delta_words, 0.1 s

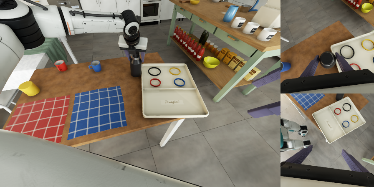R 350 252 189, -23 96 18, 60 0 80, 128. L -24 369 559, 6 88 47, 99 2 -16, 70. Base. Head 14 52. Camera 480, 0 78 62, 100 0 0

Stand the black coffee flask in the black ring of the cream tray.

R right 1 down 1 away 1 tipaway 0 L right 41 down 3 away 3 tipnear 1 tipright 1 close 20 B500500500
